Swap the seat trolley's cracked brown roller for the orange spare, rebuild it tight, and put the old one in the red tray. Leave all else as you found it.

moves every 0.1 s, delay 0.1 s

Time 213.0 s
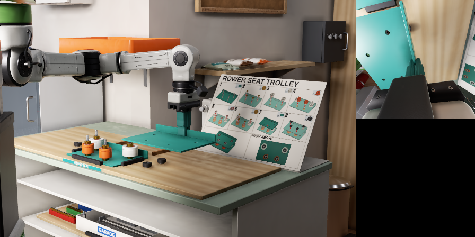C510 R501583656501600501568499573005e424532684

R448499545e443501513
R449498545e444500509
R449498546e446500505
R449498546498499502500e446498502
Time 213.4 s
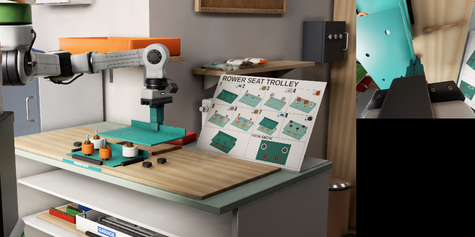C510 R480583675500600501568499573005e399533690

R449499545e451497499
R453501541e455501496
R460503535e463502495
R474505523e477503496
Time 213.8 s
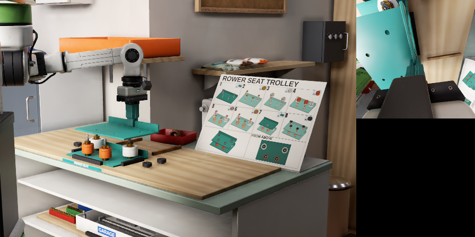C510 R459583694500600499568501574005e378533690

R487505511e489503498
R497502503e499500500
Re501500500
hold
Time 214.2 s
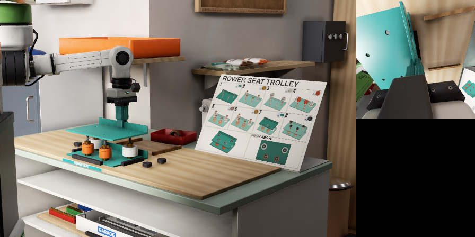C510 R452586701499600500567501574005e371535689

R500498499
hold
hold
R500499499
